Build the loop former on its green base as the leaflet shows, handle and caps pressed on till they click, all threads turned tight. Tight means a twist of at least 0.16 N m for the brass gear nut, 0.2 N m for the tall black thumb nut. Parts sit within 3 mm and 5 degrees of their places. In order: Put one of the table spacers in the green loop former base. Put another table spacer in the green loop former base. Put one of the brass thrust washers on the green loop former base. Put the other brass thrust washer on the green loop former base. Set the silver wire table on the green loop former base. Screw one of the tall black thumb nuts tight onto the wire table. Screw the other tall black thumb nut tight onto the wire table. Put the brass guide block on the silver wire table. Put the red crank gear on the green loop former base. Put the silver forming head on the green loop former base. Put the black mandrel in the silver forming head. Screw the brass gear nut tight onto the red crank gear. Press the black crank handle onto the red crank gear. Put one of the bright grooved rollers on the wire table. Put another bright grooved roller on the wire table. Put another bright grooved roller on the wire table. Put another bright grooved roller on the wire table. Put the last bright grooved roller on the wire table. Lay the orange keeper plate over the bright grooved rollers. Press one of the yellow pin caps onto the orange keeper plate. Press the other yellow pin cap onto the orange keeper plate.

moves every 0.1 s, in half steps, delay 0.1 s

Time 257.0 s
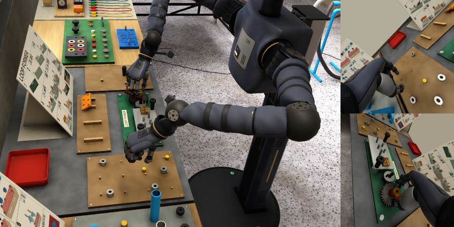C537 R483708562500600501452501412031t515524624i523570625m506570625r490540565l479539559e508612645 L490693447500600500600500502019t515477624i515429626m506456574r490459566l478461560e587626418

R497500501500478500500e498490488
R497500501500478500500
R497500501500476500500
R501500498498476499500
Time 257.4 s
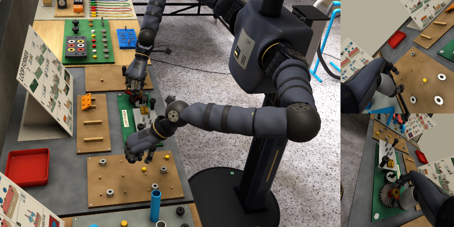C537 R482708562500600500470500405031t515524624i523570625m506570625r490540566l479539559e507608642 L490694447500600500600500502019t515477624i515429626m506456574r490459566l478461560e587626418

R502500501500476500500
R502500501500476500500e504558532
R500500500500464500500e503576529
R500500500500444500500e500590520
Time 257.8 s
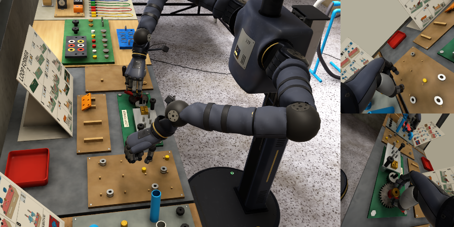C537 R482708561500600500487500401031t515524624i523570625m506570625r490540566l479539559e508620649 L490694447500600500600500502019t515477624i515429626m506456574r490459566l478461560e587626418

R499500502500426500500
R499502502500412500500
R499500497498400499500
R501500498498394499500e465526420
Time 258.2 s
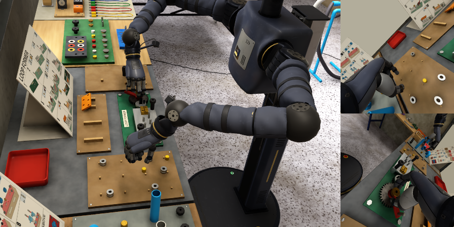C537 R482708562500600501537500407031t515524624i523570625m506570625r490540566l479539559e506636648 L490694447500600500600500502019t515477624i515429626m506456574r490459566l478461560e587627418

R501500498500392500500
R500500500501392503500e468504402
R500500500501392503500
R500498500502394501500e483486408
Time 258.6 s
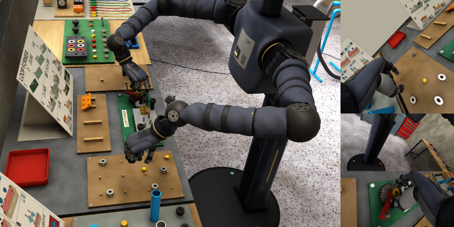C537 R482708562500600499595499469031t515524624i523570625m506570625r490540566l479539559e498640627 L490694447500600500600500502019t515477624i515429626m506456574r490459566l478461560e587627418

R500500500502394501500
R498500499503392503500e493478421
R499502502503394503500
R497500501503428503500
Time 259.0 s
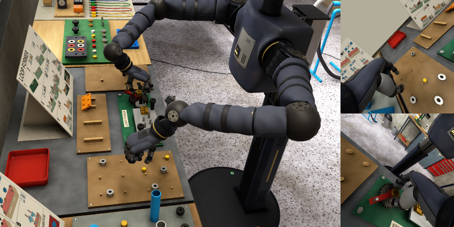C537 R482708561501600499593500536031t515524624i523570625m506570625r490540566l479539559e496638614 L490694447501600500600499502019t515477624i515429626m506456574r490459566l478461560e587626418

R499500502502470501500
hold
hold
R498500499501500503500
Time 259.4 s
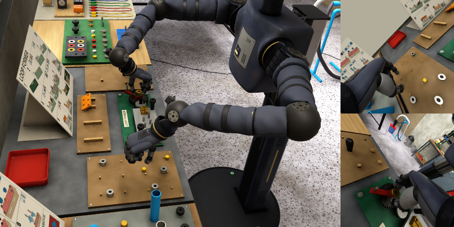C537 R482708561501600499577500564031t515524624i523570625m506570625r490540566l479539559e496636609 L490694447501600500600499502019t515477624i515429626m506456574r490459566l478461560e587626418

hold
R500500500t500504500i500495500m500495500
R499500502500504500500i500491500
R499500502500506500500t500504500i500497500m500495500
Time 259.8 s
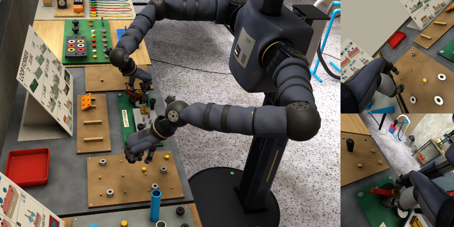C537 R482708561500600500577500564029t515524624i523569625m506569625r490540566l479539559e496636609 L490694447500600500600500502019t515477624i515429626m506456574r490459566l478461560e587626418

R500500500500508500500t500504500i500499500m500495500
R500500500500514500500t500503499i500499499m500498499
R500500500500534500500t501515496i499492498m500493497r500500498l500500498
R500502500500558500500t502522493i498489497m499490495r500500497
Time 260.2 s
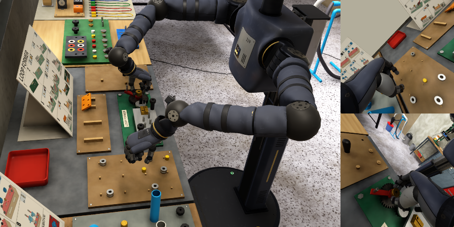C537 R482708561500600500581500558023t515527624i524565625m506565626r490540566l479539559e496637610 L490694447500600500600500502019t515477624i515429626m506456574r490459566l478461560e587626418

R499500502500582500500l501500497e504506547
R502500501498598499500t503521493i498489497m500490496r500500497
R502500501498606499500t504521493i499488497m500489496r500500497l501501497e509506580
R500500500500606500500t504525491i498486496m500488495
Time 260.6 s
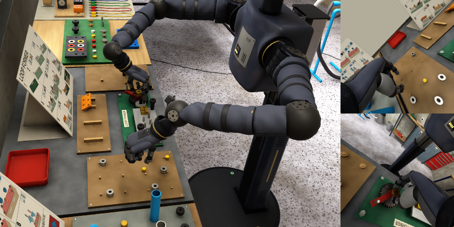C537 R482708561500600500600500507019t514529624i523564625m506564625r490540563l479539556e497639619 L490694447500600500600500502019t515477624i515429626m506456574r490459566l478461560e587625418

R500500500500606500500t505528489i498485495m499486494r500500497l500500498e522498592
R500500500500608500500t505529488l500500498
R500500500499608502500t504524492i498487496m500489496r500501497l500500498e535486596
R500500500497604501500t504522492l500501498
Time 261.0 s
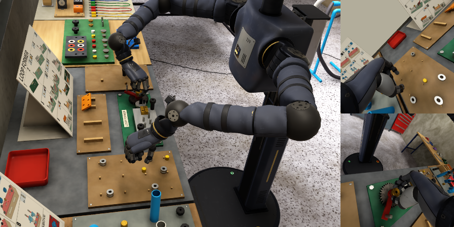C537 R482708562500600501568500427018t515530624i524563625m505563625r490540559l479540553e503638643 L490694447500600500600500502019t515477624i515429626m506456574r490459566l478461560e587626418

R500500500498594499500t504525491i497486495m500488495r500501498e531470565
R500502500500586500500t504527489m499487494l500501499
R498502499500574500500t504526490m499487495r499501499l500501499e513448521
R498500499499560502500m500488495
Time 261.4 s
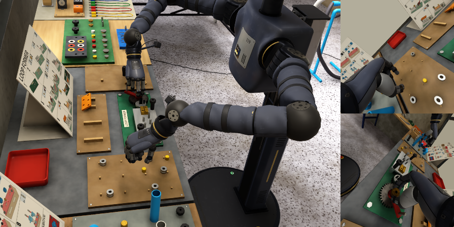C537 R482708561500600501514501401018t514530624i524563625m506564625r490541557l479541552e507632651 L490693447500600500600500502019t515477624i515429626m506456574r490459566l478461560e587626418

R497500501499550502500t504524491i498487495m500489495r500501499
R499502502500548500500t503517495i498490497m500492497r500501499l500501500e502464494
R500502500501550498500e505496509
R500502500501552498500t503519494i498489497e506532516
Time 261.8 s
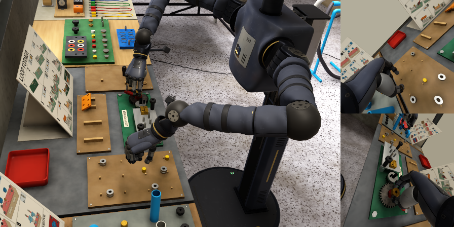C537 R482708561500600500474500403019t515529624i524563625m506563625r490542556l478542551e509622652 L490694447501600500600499502019t515477624i515429626m506456574r490459566l478461560e587625418

R499502502500556500500t504522492i498488496m500490496r500501500
R499502502500558500500t504526490i498487495m500489495
R500502500502570501500t504527490i498485495m500488495
R500502500502588501500t504528489m500487494
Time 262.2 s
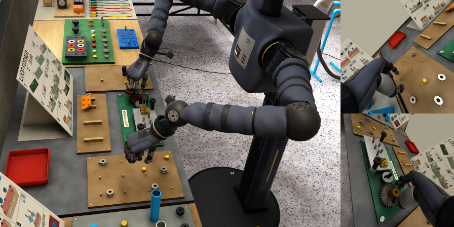C537 R482708561501600500439500421019t515529624i524563625m506564625r490543556l478542551e510629655 L490694447500600500600500502019t515477624i515429626m506456574r490459566l478461560e587626418

R497502501500600500500i497484494e472536449
R497502501500606500500
R500500500502608501500i497485495e461528409
R500502500503608499500
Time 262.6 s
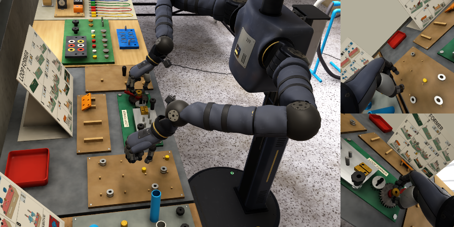C537 R482708561500600499403500477019t515529624i523563625m507563625r490543556l478542551e505637646 L490693447500600500600500502019t515477624i515429626m506456574r490459566l478461560e587625418

R499502502503608499500t504527490i498486495m499488495e472532408
R499502502503608499500e477514407
R500502500503608499500t505526490i498487495m499489495e479480402
R500502500503608497500t505525491i498488496m499490496e483448408
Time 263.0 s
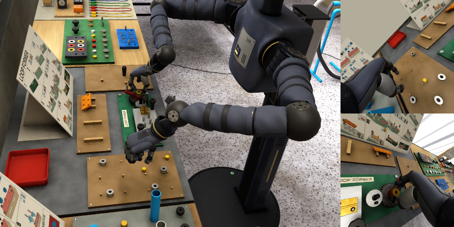C537 R482708561500600499415500553018t515529624i524562625m507563625r490543556l478542551e498643627 L490694447500600500600500502019t515477624i515429626m506456574r490459566l478461560e587626418

R499500502503586499500e491452431
R499500502501544498500
hold
R501500503501502498500
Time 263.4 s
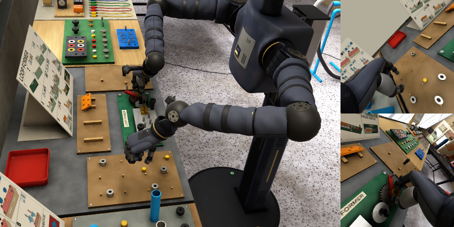C537 R482708561499600500458500591019t515529624i524563625m506563625r490543556l478542551e496635614 L490694447500600500600500502019t515477624i515429626m506456574r490459566l478461560e587626418

hold
hold
R499500502501494498500t502513496i499494498m500495498
R499500502501486498500t500499500i500499500m500499500
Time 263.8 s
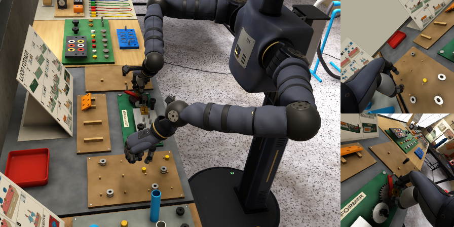C537 R482708561500600500458500591019t515529624i524563625m506563625r490543556l478542551e496635613 L490694447501600500600500502019t515477624i515429626m506456574r490459566l478461560e587626418

R499500502500468500500t500498500i500501500m500501500
R500502500498450499500t500498500i500503500m500503500e501478522
R500502500498424499500t500498500i500504500m500505500
R500500500500404500500t499497500i500505500m500506500r500499502l500499501e508464553
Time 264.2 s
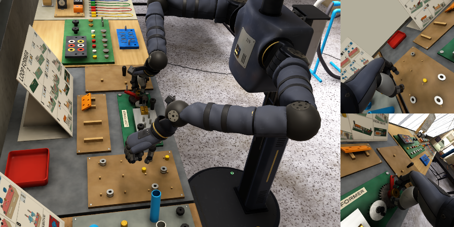C537 R482708561500600500439500579024t516526624i524565625m506565625r490543556l478542551e496633616 L490694447501600500600499502019t515477624i515429626m506456574r490459566l478461560e587625418

R502500501500396500500t499497500m500504500r500500504l501498505
R502498501500394500500t499499500r500499504l500499503e519472582
R502498501497394501500i500501500l501498505e527474590
R500498500497394501500m501500500r500497504l500499504
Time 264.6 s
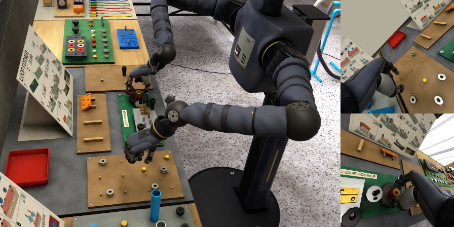C537 R482708561500600500400500508031t515523624i524569625m506570625r490542560l478541555e500625634 L490694447501600500600499502019t515477624i515429626m506456574r490459566l478461560e587626418

R500498500500392500500r500498504e534474582
R499500502500394500500r500499504l500500502e532466562
R499500502498400499500r500500502
R500500500496408498500r500500502l501500501e513430490
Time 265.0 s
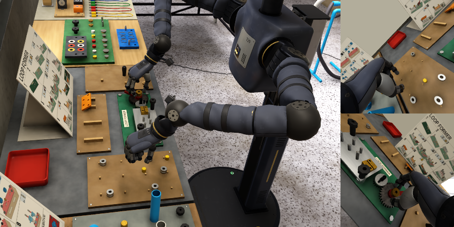C537 R482708562500600501423501436031t515523624i524570625m507570625r490540565l478539559e507618647 L490694447500600500600500502019t515477624i515429626m506456574r490459566l478461560e587625418

R498498499496428498500e503420458
R496496498498456499500e499444461
R498498499500474500500e500476480
R497498501500480500500e500498496
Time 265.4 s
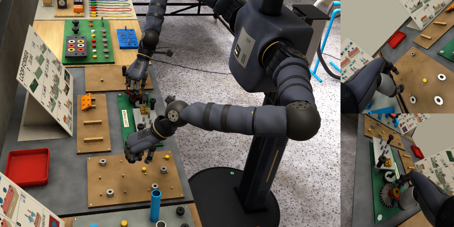C537 R482708561501600500458500409031t515523624i524570625m507570625r490540566l479539559e507607641 L490694447501600500600499502019t515477624i515429626m506456574r490459566l478461560e587625418

R497500503500478500500e500512511
R497500501499478502500
R501500498499478502500
R502500501500478500500
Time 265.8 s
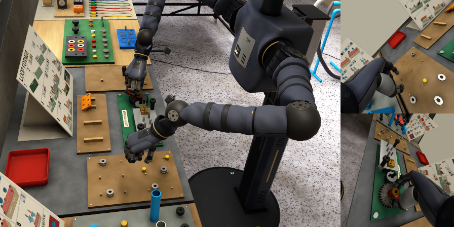C537 R482708561500600500473500404031t515523624i524570625m507570625r490540566l479539559e507609643 L490694447500600500600500502019t515477624i515429626m506456574r490459566l478461560e587625418

R502500501500476500500
R500500500500472500500e503560528
R500502500500454500500
R499502502500434500500
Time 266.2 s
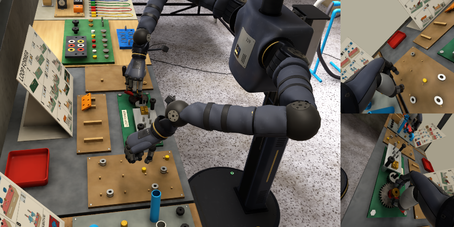C537 R482708561500600500490500400031t515523624i524570625m507570625r490540566l479539559e508621650 L490694447500600500600500502019t515477624i515429626m506456574r490459566l478461560e587626418

R499500502500420500500
R500500500500406500500
R501500498500396500500e466530427
R501500498500392500500
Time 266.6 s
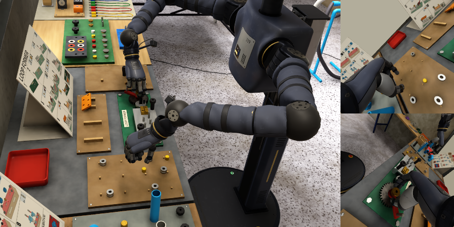C537 R482708562500600500545500411031t515523624i524570625m507570625r490540566l479539559e505634646 L490694447500600500600500502019t515477624i515429626m506456574r490459566l478461560e587626418

R499500497500392500500e467508403
R500502500502392501500
R498498499502394501500e479498402
R500500500502394501500
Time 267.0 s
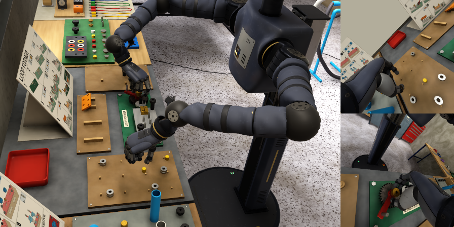C537 R482708561500600499595499469031t515523624i524570625m507570625r490540566l479539559e498637628 L490694447501600500600499502019t515477624i515429626m506456574r490459566l478461560e587626418

R500500500501392503500e493486421
R499502502503392503500 Le503502499
R497500501503408503500
R499500502504448502500
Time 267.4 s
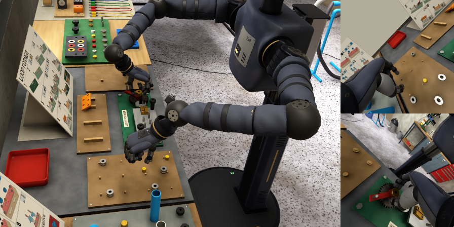C537 R482708561501600499585500552031t515523624i524570625m507570625r490540566l479539559e496636610 L490694447500600500600500502019t515477624i515429626m506456574r490459566l478461560e587626418

hold
hold
R499502502499500502500
hold
